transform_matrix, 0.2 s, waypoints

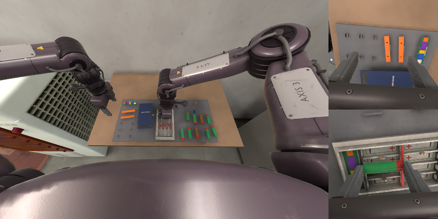R 426 -13 49, -7 0 -100, -100 1 7, 64. L 433 270 158, 0 0 -100, 100 -2 0, 80. Base. Head 0 58. Camera 125 2 625, 53 0 -85, 0 -100 0
right matrix: -0.010 -0.997 -0.071 0.426 -1.000 0.010 0.001 -0.013 0.000 0.071 -0.997 0.049; gripper: 0.064
left matrix: 0.018 1.000 -0.002 0.433 1.000 -0.018 -0.003 0.270 -0.003 -0.002 -1.000 0.158; gripper: 0.080
base: 0.000 0.000 0.000
head: -0.001 1.012

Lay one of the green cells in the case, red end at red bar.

right matrix: -0.011 -0.999 -0.050 0.427 -1.000 0.011 0.000 -0.014 0.000 0.050 -0.999 0.047; gripper: 0.058
left matrix: 0.018 1.000 -0.003 0.433 1.000 -0.018 -0.003 0.270 -0.003 -0.002 -1.000 0.158
